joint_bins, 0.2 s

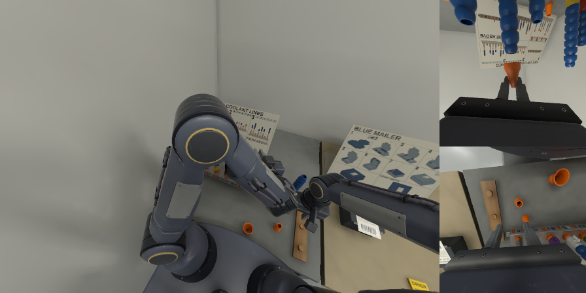R joints -14 14 1 130 -29 45 37, 321 -165 152, 0 0 -100, 0 100 0, 45. L joints -54 41 1 120 -94 84 133, 444 38 283, 86 44 -24, -42 90 16, 13. Torso joints 581. Base. Camera 44 30 742, 60 27 -75, 40 -92 0

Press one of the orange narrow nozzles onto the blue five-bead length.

128 128 128 128 128 128 128 104 128 128 128 128 128 128 128 0 128 128 128 128
